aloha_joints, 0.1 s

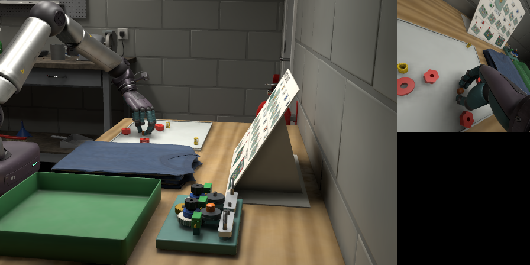R joints -70 48 -3 70 -35 75 117, 369 478 28, 0 0 -100, 81 -58 0, 24, tips 15 27 124, 24 66 125, 6 66 126, -10 41 66, -22 39 60. Torso joints 566. Base. Camera 733 -1094 412, -11 97 -24, 99 11 2
[-1.229, 0.829, -0.052, 1.221, -0.610, 1.317, 2.039, 0.25, 0.015, 0.027, 0.124, 0.024, 0.066, 0.125, 0.006, 0.066, 0.126, -0.010, 0.041, 0.066, -0.022, 0.039, 0.060, 0.566, 0.000, 0.000, 0.000]

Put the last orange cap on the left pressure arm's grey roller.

[-1.229, 0.833, -0.053, 1.224, -0.610, 1.311, 2.043, 0.25, 0.015, 0.028, 0.125, 0.024, 0.066, 0.125, 0.007, 0.066, 0.126, -0.010, 0.041, 0.065, -0.022, 0.039, 0.060, 0.566, 0.000, 0.000, 0.000]
